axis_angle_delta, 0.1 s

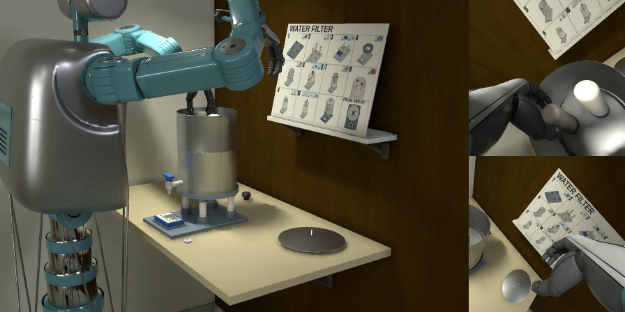R 490 -240 497, -1 0 -100, 99 17 -1, 47, tips 15 16 125, 24 77 125, 6 78 125. L 456 64 347, 1 0 -100, -99 -16 -1, 46, tips 15 -16 125, 24 -78 125, 6 -77 126. Base. Camera -395 -1467 618, 53 82 -23, 84 -54 1

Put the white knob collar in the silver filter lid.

right position: 0.0 0.0 0.0; gripper: 4.7; thumb: 0.0 0.0 0.0; index: 0.0 0.0 0.0; middle: 0.0 0.0 0.0
left position: 0.0 0.0 0.0; rotation: 0.60 0.53 -0.60 0.3; gripper: 4.5; thumb: 0.0 0.0 0.0; index: 0.0 0.0 0.0; middle: 0.0 0.0 0.0
base: 0.0 0.0 0.0
